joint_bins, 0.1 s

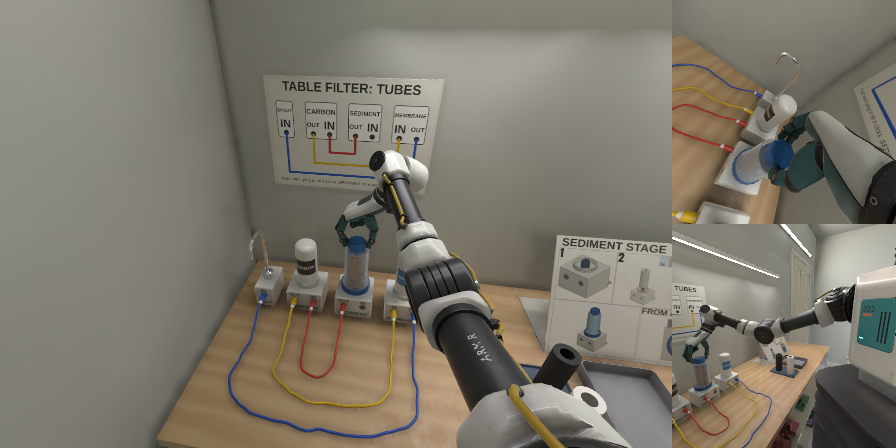R joints 57 37 50 53 -92 -57, 575 -489 232, 0 0 -100, 78 63 0, 45, tips 15 17 124, 25 76 125, 7 76 125, -10 43 56, -22 41 51. Torso joints 422. Base. Head -36 33. Camera 68 -58 725, 68 -49 -55, -58 -81 0

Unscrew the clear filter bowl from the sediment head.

112 129 151 119 138 166 145 128 129 128 128 126 128 128 126 128 128 129 131 128 128 128 128 128 128 128 128 128
